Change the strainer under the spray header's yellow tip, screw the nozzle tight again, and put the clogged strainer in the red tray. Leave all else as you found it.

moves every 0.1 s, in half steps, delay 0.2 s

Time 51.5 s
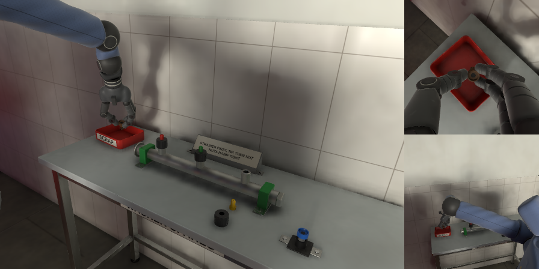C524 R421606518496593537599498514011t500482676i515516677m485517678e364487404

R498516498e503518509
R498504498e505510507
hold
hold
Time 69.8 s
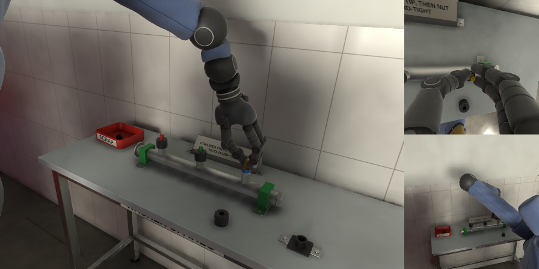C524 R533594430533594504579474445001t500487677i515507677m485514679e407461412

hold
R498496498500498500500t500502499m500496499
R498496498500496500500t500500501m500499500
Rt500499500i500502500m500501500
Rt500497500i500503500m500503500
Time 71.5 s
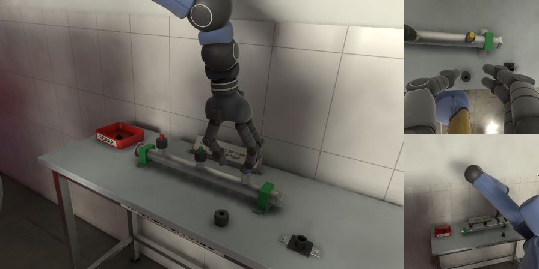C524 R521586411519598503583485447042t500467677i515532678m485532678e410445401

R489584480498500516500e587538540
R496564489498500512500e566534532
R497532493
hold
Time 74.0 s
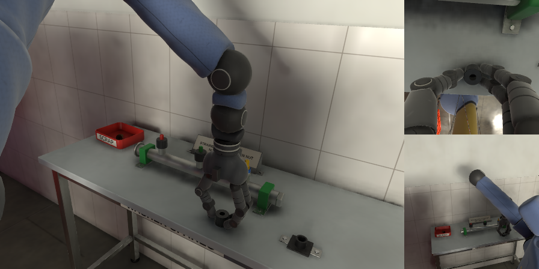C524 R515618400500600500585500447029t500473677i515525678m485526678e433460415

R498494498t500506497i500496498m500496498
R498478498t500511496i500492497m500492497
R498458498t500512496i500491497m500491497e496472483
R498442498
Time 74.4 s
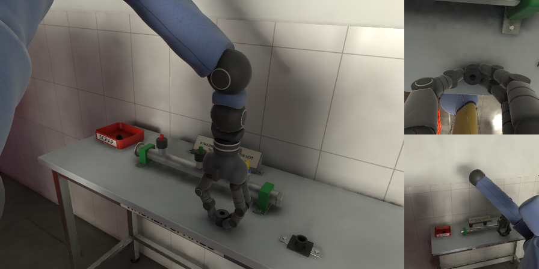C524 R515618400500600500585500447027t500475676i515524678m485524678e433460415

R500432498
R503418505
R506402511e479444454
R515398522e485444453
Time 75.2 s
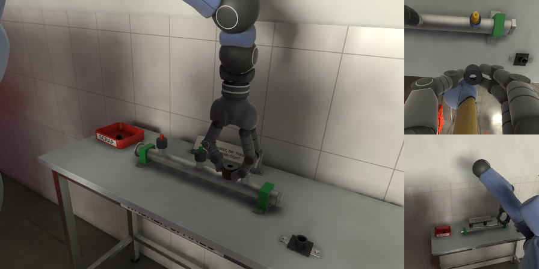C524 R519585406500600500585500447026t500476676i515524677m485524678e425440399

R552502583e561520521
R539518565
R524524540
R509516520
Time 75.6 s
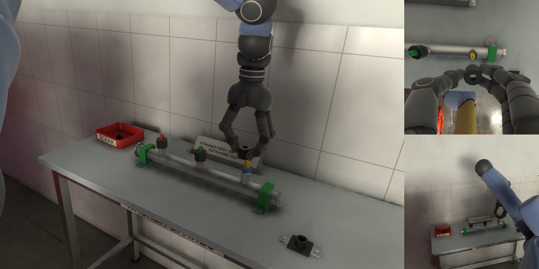C524 R530583424500600499585500447026t500476676i515524677m485524678e433441401

hold
R499496496
hold
hold
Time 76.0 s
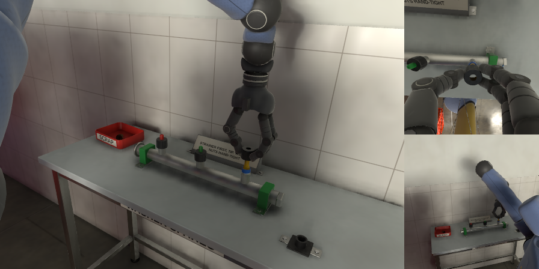C524 R532586428500600500585500447026t500476676i515524677m485524678e438444404

hold
R498502500
R496508499
R496518497498500498500
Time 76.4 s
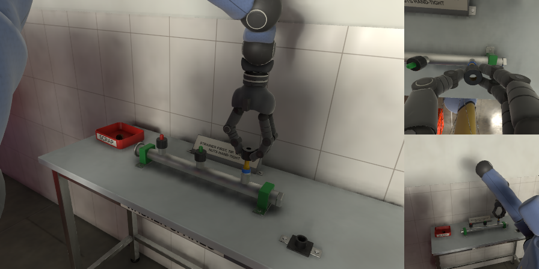C524 R532586428500600500585500447026t500476676i515524677m485524678e438444404

R498524498
R498528500500500500500
R498528498
R499526496e518518515
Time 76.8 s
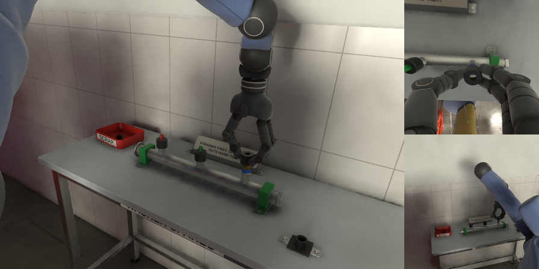C524 R532591428501600499585499447026t500476676i515524677m485524678e437447406

R499520496
R500514498
R498512498
R498506498
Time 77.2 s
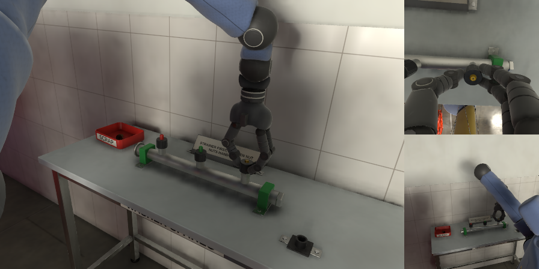C524 R532597428500600499585499447026t500476676i515524677m485524678e439450408

hold
hold
R500500498502516500500
R501498496502536500500
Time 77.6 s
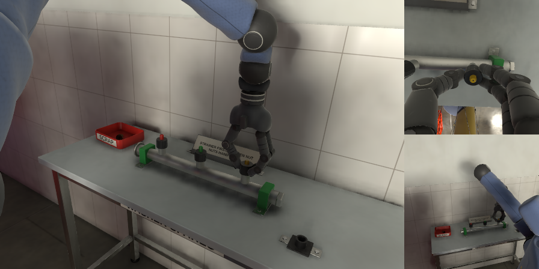C524 R532598428501600499585499447025t500476676i515524677m485524678e440451409

R500498498502562500500e530482486
R500498498502586500500
R500498498502598500500
R500498498500600500500e536476479
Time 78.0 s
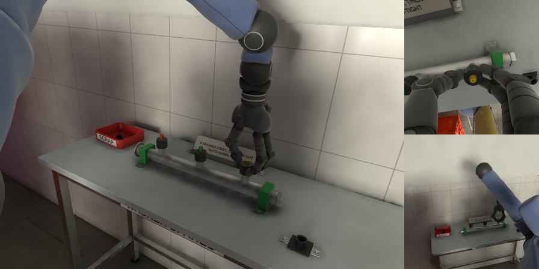C524 R532598428500600500569500428025t500476676i515524677m485524677e442448407

R500498498500600500500
R498498498500602500500e538476475
R498498498500604498500
R498498498500604500500e540478474
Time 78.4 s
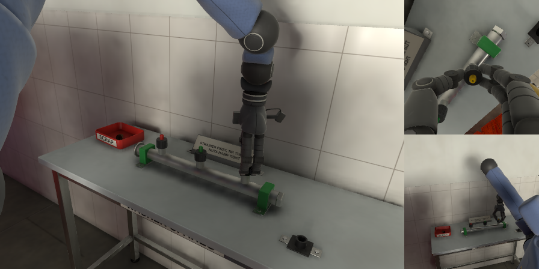C524 R533598428500600500494500400025t500476676i515523677m485524677e448441402

R498498498500604500500
R498498498500604500500e545480472
R498498498500604498500
R496498497500604500500e549482473
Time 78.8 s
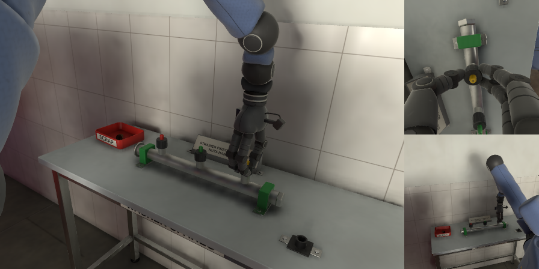C524 R533598428500600500426500433025t500476676i515523677m485524677e455435395

R496498499500604500500
R496498499500604500500e551484471
R496496499500604500500
R496498499500604500500
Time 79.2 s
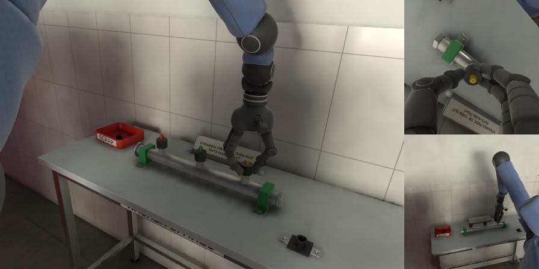C524 R533598427500600499400500494025t500476676i515523677m485524677e463430388

R496498499500604498500e551492469
R496496499500604498500
R496496499502604500500
R498498500502604500500
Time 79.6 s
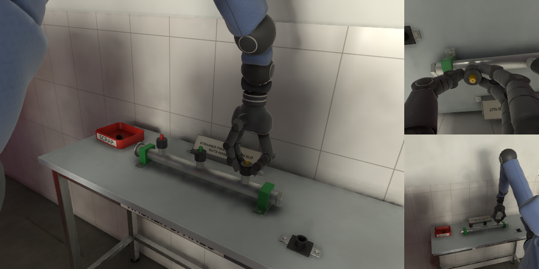C524 R533598427500600499431501572025t500475676i515523677m485523677e472426381

R496496499500600500500e555498472
R498496500500568500500
R498498500500530500500
R498496500
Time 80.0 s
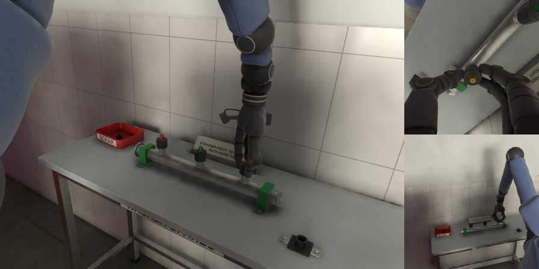C524 R533598427500600499497501600025t500475676i515523677m485523677e482424373

hold
Rt500510497i500494499m500494498
R498496500502496500500t500504499i500498500m500497500e500508512
R500496500502494500500t500499500i500501500m500501500e489510521
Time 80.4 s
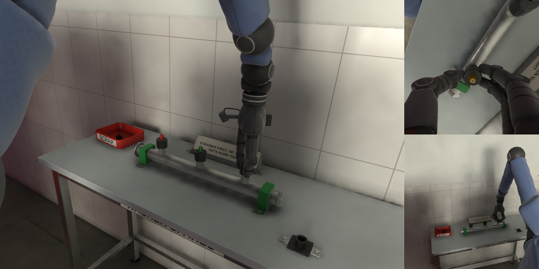C524 R533598427500600499504501600025t500475676i515523677m485523677e484423372

R500498500500484500500t500498500i500502500m500502500e473514532
R500498498500472500500t500498500i500503500m500503500
R500496498500444500500
R500496498502414500500
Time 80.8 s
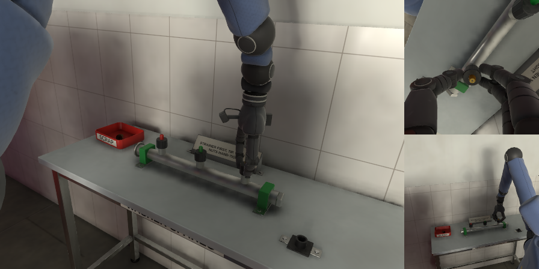C524 R533598427499600499496501600030t500472677i515524678m485525678e480424375

R500496498502398500500
R500496498500396500500
R500496498500396500500t500500499e465526543
R500496500500396500500
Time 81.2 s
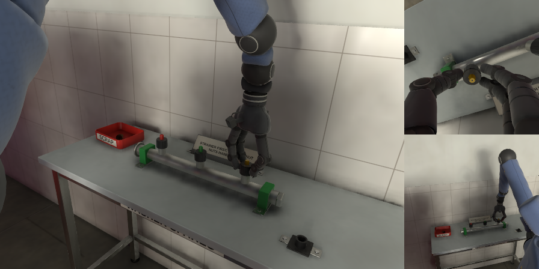C524 R533598427500600500438500578032t500471677i515526678m485527678e471426381

R500498498500396500500e472528538
R500498500500394500500i500501500m500501500
R500496500502394500500t500499501
R498496500502396500500i500501500m500501500e472532538
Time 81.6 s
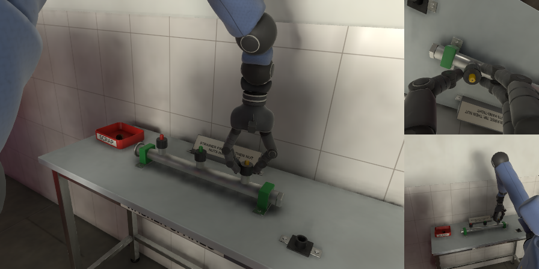C524 R533598428500600499401500512032t500471676i515526678m485527678e462431389

R498496498500396500500i500501500
R498496498500398500500e478534535
R498496500500400500500
R498496498500400500500e481534532
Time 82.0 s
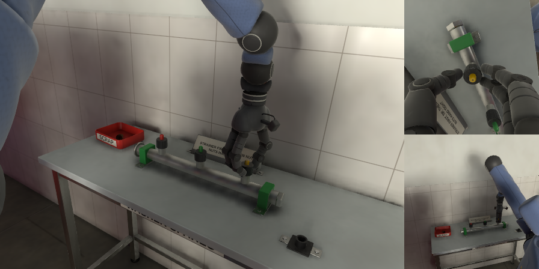C524 R533598428500600500421500439035t500470677i515528678m485528678e453436397

R498498498500400500500
R496498497500400500500
R496496497500400500500e484536528
R496496497500400502500
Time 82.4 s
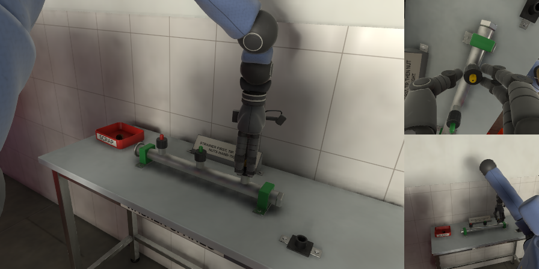C524 R533598428501600500483500402035t500470677i515528678m485528678e447443403

R499496496500400502500
R499498496502400500500e488536528
R499498496502400500500
R499496496500400500500e490536525
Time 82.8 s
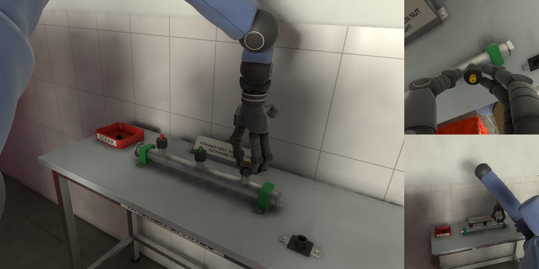C524 R532598428500600500546500411035t500470677i515528678m485528678e441450408

R499496496500400500500
R499496496500400500500e492538523
R499498496500400500500
R499498496500400500500e496538524
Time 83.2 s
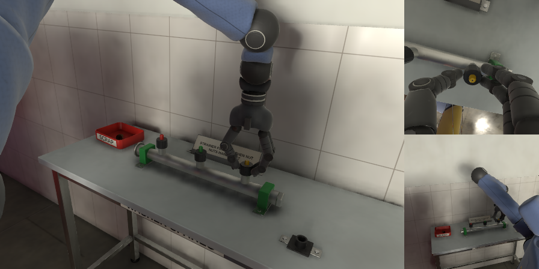C524 R532598428500600500597500475035t500470677i515528678m485528678e436456413

R499496496500400500500
R501496496500402500500e499536520
R501498496500430500500
R499498496500468502500
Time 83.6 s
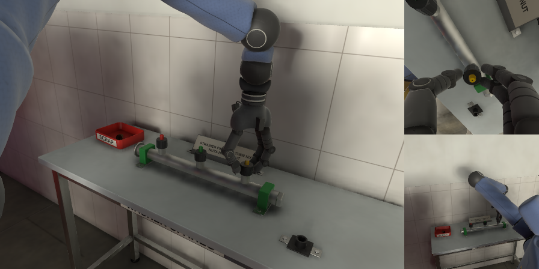C524 R532598427500600500588500547035t500470677i515528678m485528678e433463417

hold
hold
hold
hold
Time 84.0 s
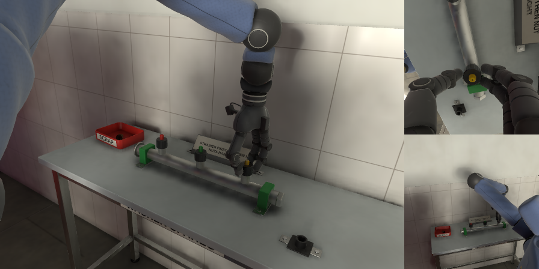C524 R532598427499600500575500566035t500470677i515528678m485528678e432466419

hold
R498496498
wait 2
R498496498500502498500t500505500i500496500m500496500
R498496498500504498500
R498496498500504500500t500505500i500496500m500496500
Rt500499500i500496500m500501500
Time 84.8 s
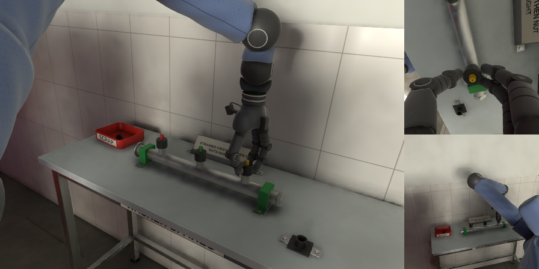C524 R532598427500600500576500565031t500473677i515526678m485526678e432466419

R500496498500508500500i500496500
R498496498500518500500t500505499i500499500m500498500
R498496498500550500500t500510497i500497499m500494499e515488494
R498496498500582500500i500498499m500495499
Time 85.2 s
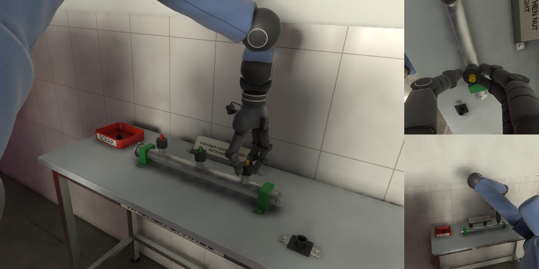C524 R532598427500600500579500561030t500472677i515523678m485526678e432466418

R498498498500598500500i500497499m500495499e521472485
R500496498500600498500t500509497i500496498m500494498
R500496500500602498500t500510497i500495498m500493498e523472483
R498496500500602500500t500511497i500494498m500493498
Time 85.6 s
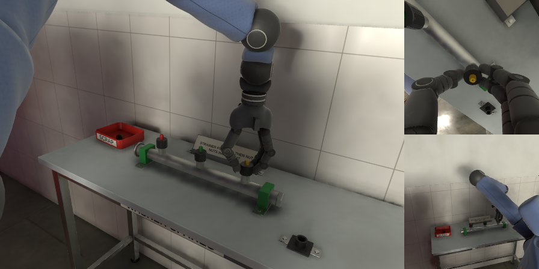C524 R532598428500600500600500506027t500475677i515523678m485525678e434461416

R498496498500600500500t500513496i500493498m500491497e527472482
R500496498500600498500t500512496
R500496498500600498500e529474482
R500496498500602500500
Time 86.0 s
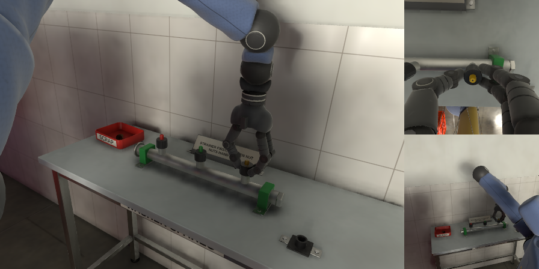C524 R532598428500600500578500437026t500475677i515523678m485524678e438454411

R500496498500602500500
R498496498500600498500e529476480
R498496498500600498500
R498496498500600500500
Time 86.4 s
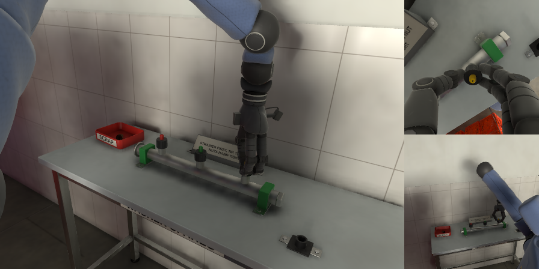C524 R533598428500600500514500401026t500475677i515523678m485524678e443447406

R498496498500600500500e538478475
R498496498500600500500
R499496496500600498500e540478476
R498496498500600498500
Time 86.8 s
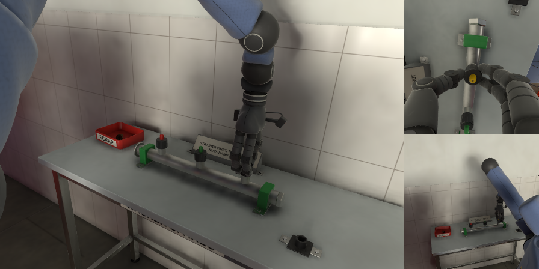C524 R533598428500600499451499413026t500475676i515523678m485524678e449440401

R496498497500600500500
R496496497500602500500e544482474
R496496497500604500500
R496498497500604500500
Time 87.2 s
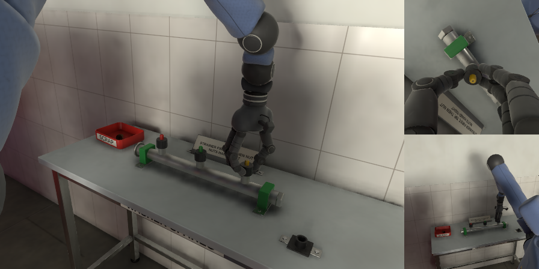C524 R533598427500600499402500478026t500475677i515523678m485524678e456435394

R496498497500604498500e549484471
R496496499500606498500
R496498499502606500500
R496498499502604500500
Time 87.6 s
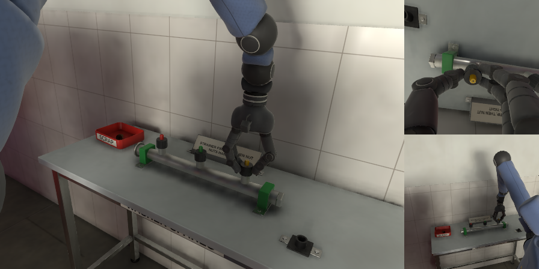C524 R533598427500600499415500553026t500475677i515523678m485524678e465429387

R496496499500604500500e551492469
R496498499500602500500
R496498499500570500500
R498496500500530500500
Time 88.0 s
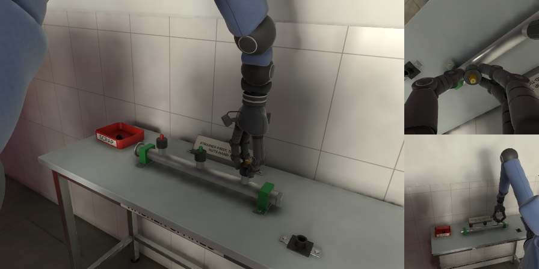C524 R533598427500600500477500597026t500475677i515522677m485524678e474425380

hold
hold
R498498500500496500500t500510497i500494498m500493498
R498498500500492500500t500504499i500497499m500497499
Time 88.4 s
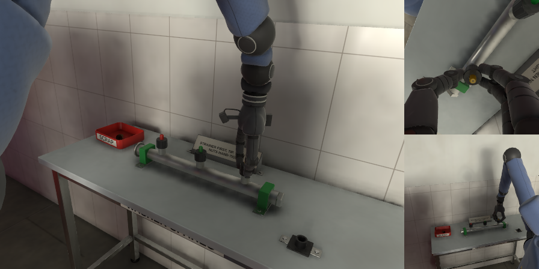C524 R533598427500600500499500600026t500475677i515522677m485524678e478424376

R498496500502482500500t500499500i500501500m500501500
R498498498502468500500t500498500i500502500m500502500
R500498498500438500500t500498500i500503500m500503500e482516528
R502496498500410498500t500498500i500503500m500503500
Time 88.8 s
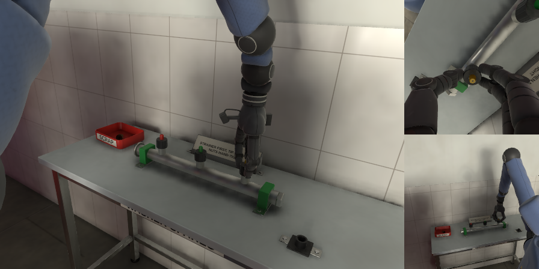C524 R533598427499600500493500600028t500474677i515523678m485525678e477425377

R500496500500398500500m500501500e466522539
R500496498500396500500
R502496498500394500500
R500498498500394500500i500501500e472528540
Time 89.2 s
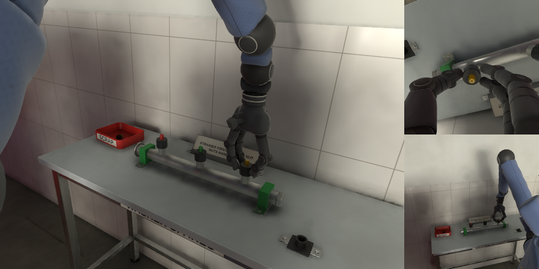C524 R533598427500600499432500573034t500471677i515526678m485528678e469427383

R498496500500396500500m500501500
R500496498502396500500i500501500
R500496498500396500500i500501500
R498496500500396500500e476534537
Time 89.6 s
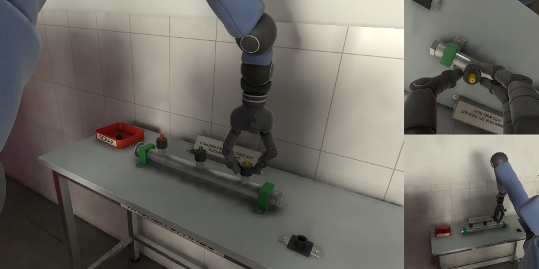C524 R533598428500600500400500504034t500471677i515527678m485528678e461431390

R498498502500396502500
R498498498500396500500e478536535
R498496498500396500500
R496496497500398500500
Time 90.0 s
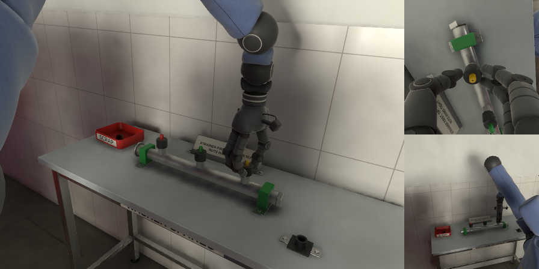C524 R533598428500600499426500433035t500471677i515528678m485528678e453437397

R496496499500398500500e483536530
R498496498502400500500
R499496496502402502500
R499498496500400500500e485538530
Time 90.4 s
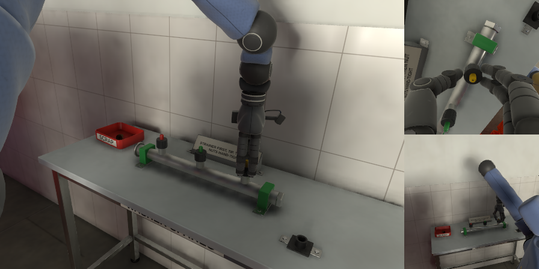C524 R532598428501600500492500400035t500471677i515528678m485528678e445444404

R498498498500400500500
R496496497500400500500
R496496497500400500500e488538526
R499498496500400500500
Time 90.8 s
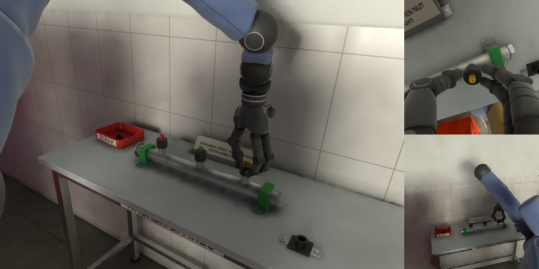C524 R532598428500600500561500421035t500471677i515528678m485528678e440450409

R499498494500400502500e494536523
R499498494500400500500
R499496496500400500500e493536521
R499496496500402500500
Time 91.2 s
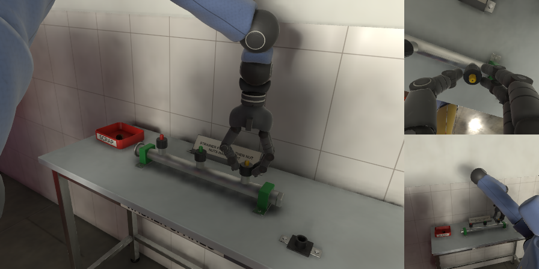C524 R532598428500600500599500484035t500471677i515528678m485528678e436458414

R499496496500400502500e499536520
R501496496500406500500
R501498496500442500500
R498498498500480500500
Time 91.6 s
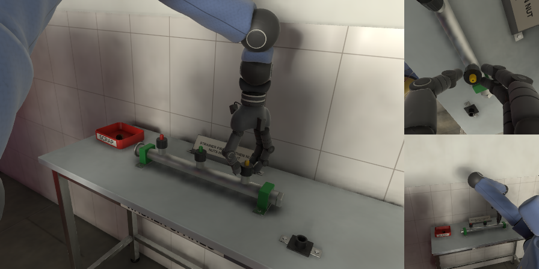C524 R532598427500600500584500554035t500471677i515528678m485528678e433464418

hold
hold
R501496496500502500500t500505499i500497500m500496500
R500496498500504500500t500506499i500496500
Ri500496500m500496500
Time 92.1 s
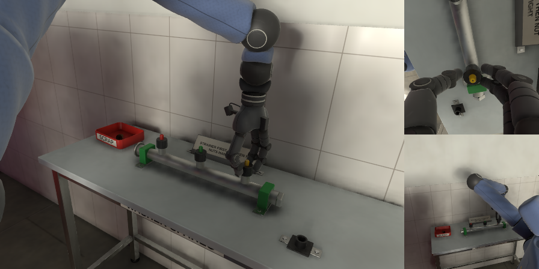C524 R532598427500600500574500568035t500471677i515528678m485528678e431467419

R498496498500502500500t500499500i500496500m500496500
R498496498500508500500t500499500i500496500m500496500
R498496498500518500500t500503500i500499500m500499500
R498498498502550500500t500509498i500497499m500496499e517484493
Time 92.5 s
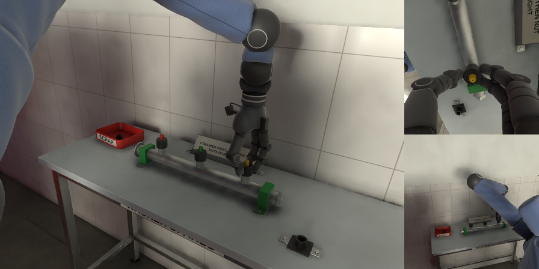C524 R532598427500600500575500566028t500474677i515524678m485525678e432467419

R498498498502580500500t500513496i500494498m500493497
R498496498500596500500i500493498m500491497e522472485
R498498500500598500500t500513495i500491497m500490497
R498496500500598500500t500512496e522472485
